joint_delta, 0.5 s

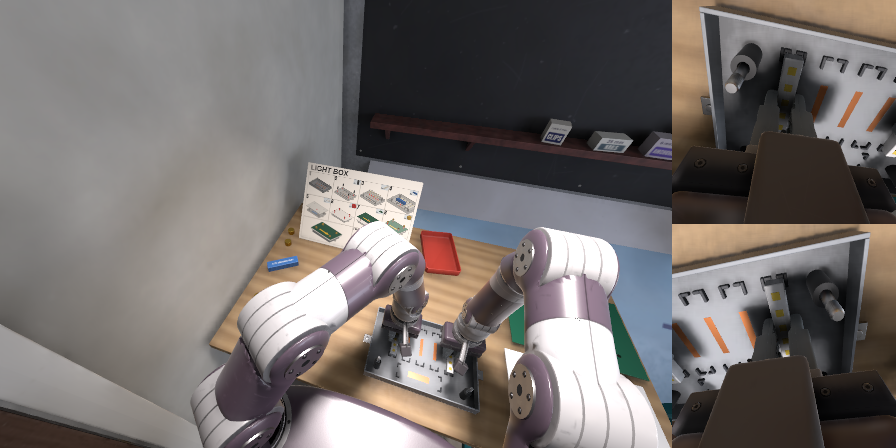R joints 0 38 22 112 -1 7 1, 381 -188 19, 0 0 -100, 1 -100 0, 15. L joints -35 37 33 88 0 22 35, 381 -37 21, 1 -1 -100, 0 -100 1, 15. Torso joints 731. Base. Camera 17 26 791, 68 23 -70, 32 -95 0

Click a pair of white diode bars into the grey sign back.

R500513503490508495492493 L502514502490505497494493 T498 B500500500
